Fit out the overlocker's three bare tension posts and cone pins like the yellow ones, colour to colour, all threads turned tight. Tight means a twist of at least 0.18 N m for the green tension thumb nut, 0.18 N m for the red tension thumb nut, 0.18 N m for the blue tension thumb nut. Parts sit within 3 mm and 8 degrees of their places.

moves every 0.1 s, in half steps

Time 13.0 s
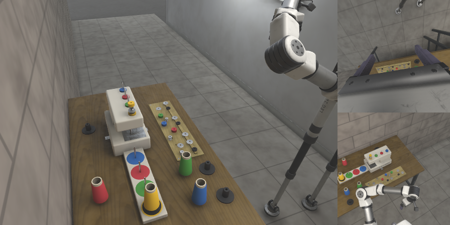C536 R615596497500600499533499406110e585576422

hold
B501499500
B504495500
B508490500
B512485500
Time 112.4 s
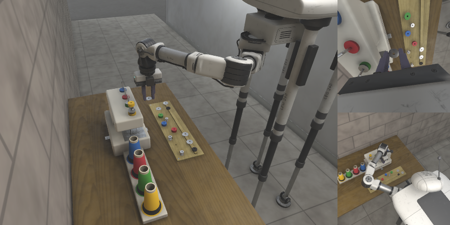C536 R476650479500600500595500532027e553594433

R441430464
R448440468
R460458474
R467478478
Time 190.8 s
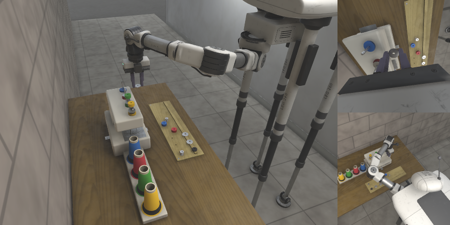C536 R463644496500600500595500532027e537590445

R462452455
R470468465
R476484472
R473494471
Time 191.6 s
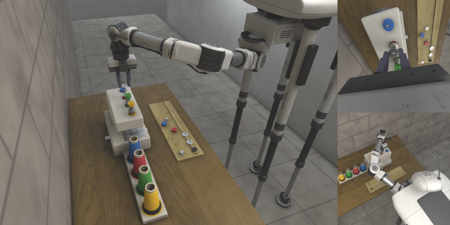C536 R451638483500600500595500532027e534590448

hold
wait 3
R500500500
R500502500
R500504500
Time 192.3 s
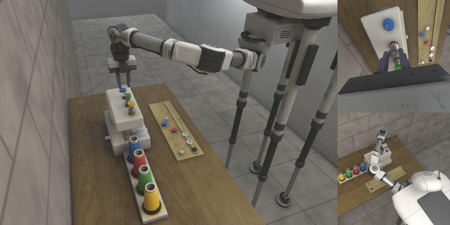C536 R451638483500600500595500532027e534590448

R500508500
R500510500
R500512500
R500512500
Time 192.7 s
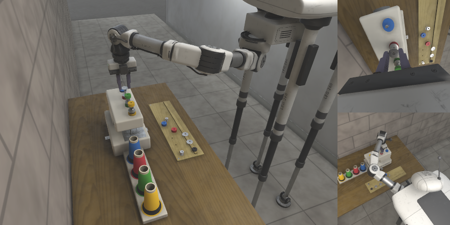C536 R451640483500600500595500532027e534591447

R500510500
R500510500
R500512500
R500512500
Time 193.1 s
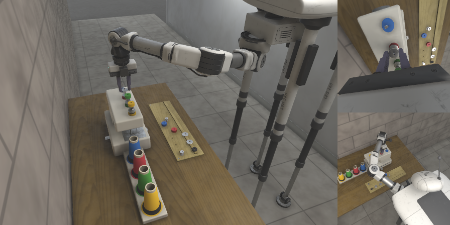C536 R451643483500600500595500532027e534592447

R500510500
R500510500
R500510500
R500512500
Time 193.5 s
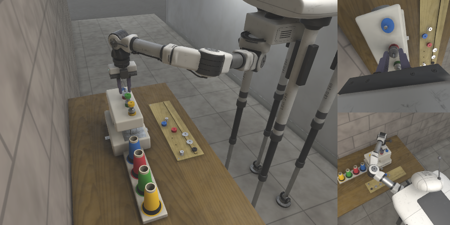C536 R451645483500600500595500532027e533593447

R500512500
R500510500
R500510500
R500508500
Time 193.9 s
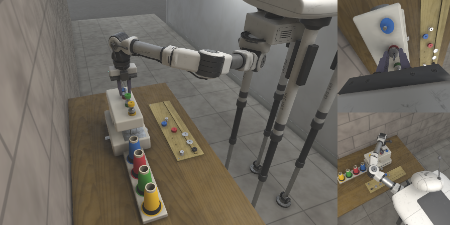C536 R451647483500600500595500532027e533594446

hold
hold
R500502500500500500510
hold
hold
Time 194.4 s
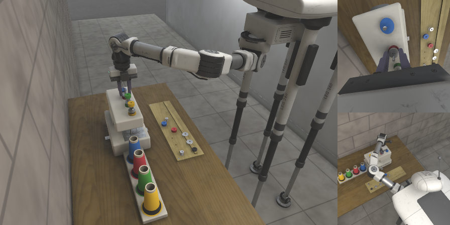C536 R451648483500600500595500532027e533595446

hold
hold
hold
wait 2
R500476500
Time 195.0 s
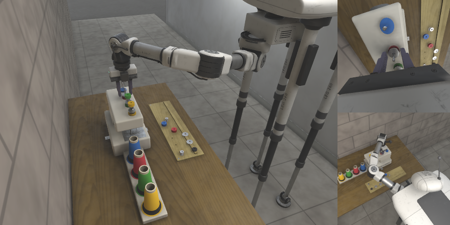C536 R451648483500600500595500532037e533595446

R500454500
R500446500
R506450501500500500489
R520468506
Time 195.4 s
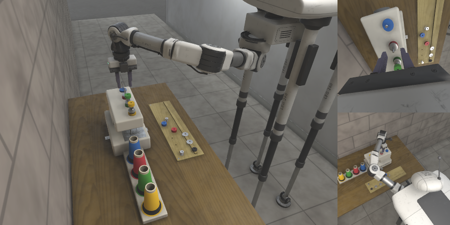C536 R452637483500600500595500532037e534590448

R539490512
R559512518
R572532523
R572558521
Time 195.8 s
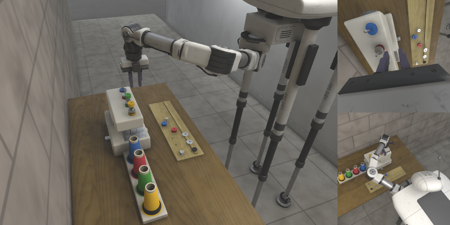C536 R465641487500600500595500532026e541589442

R565578519
R559586518
R557588518
R559588516
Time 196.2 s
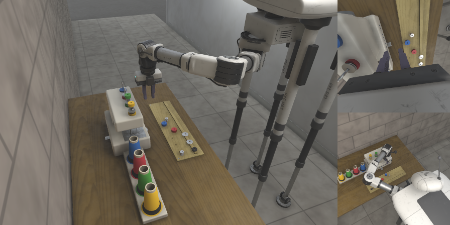C536 R478660491500600500595500532026e548595435

R559588516
R557586518
R555584519
R550578516
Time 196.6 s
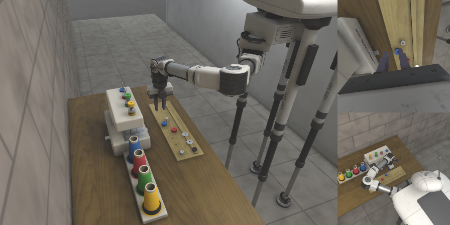C536 R491678495500600500595500532026e552603431

R546568513e514538487
R533550509
R520532506
R511514502
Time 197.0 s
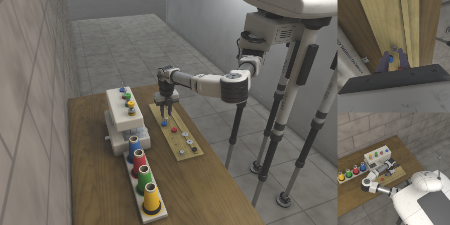C536 R497688497500600500595500532026e554609429

hold
R500500500
hold
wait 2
R500512500
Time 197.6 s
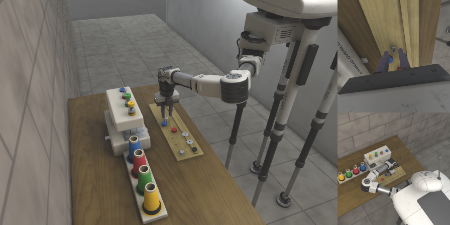C536 R497688496500600500595500532026e554609429

R500522500
R500522500
R500516500
R500510500
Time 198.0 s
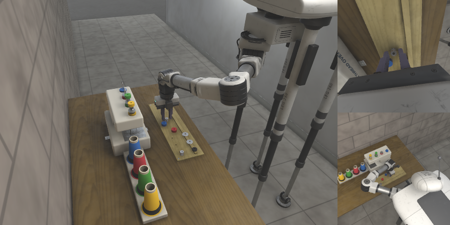C536 R497692496500600500595500532026e553611429

hold
hold
R500498500500500500474
hold
R500500500
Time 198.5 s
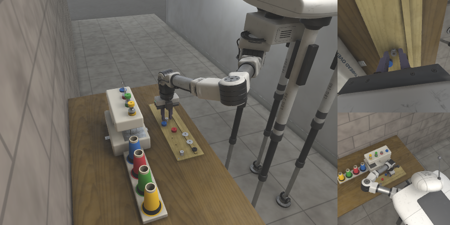C536 R497692496500600500595500532024e553611429

hold
hold
hold
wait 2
R498478500
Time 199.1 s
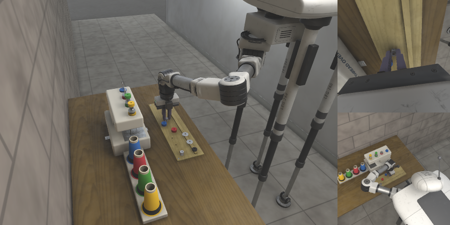C536 R497692497500600500595500532014e553611429

R493454497
R478434492
R458422486
R446416485
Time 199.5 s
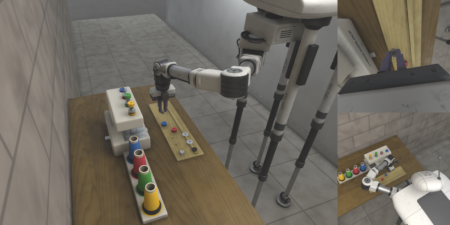C536 R491677494500600500595500532014e553605430

R441416482
R439418482
R439418482
R439418482
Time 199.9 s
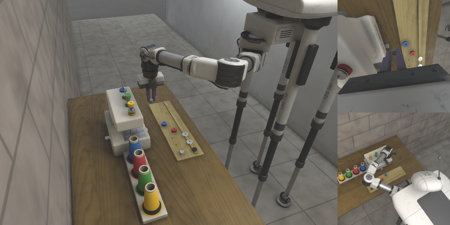C536 R478659491500600500595500532014e549597434

R439418480
R439418480
R441420482
R445428483
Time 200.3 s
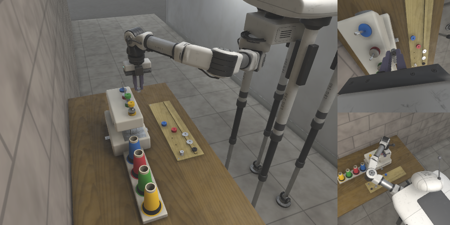C536 R465641487500600500595499532014e543590440

R452438486
R461456488
R467474491
R467490489
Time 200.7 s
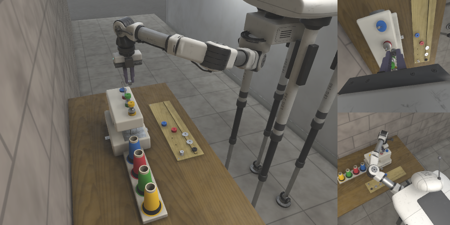C536 R456633484500600500595500532014e537587446

R463500488
R471510490
R485514495
R496510499
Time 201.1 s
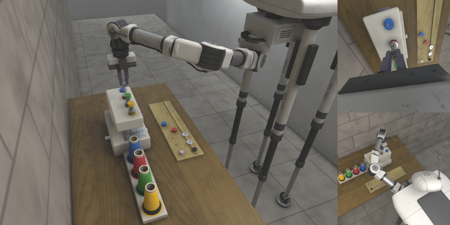C536 R451635482500600500595500532014e534588448

hold
R500502500
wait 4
R500502502
R500504502
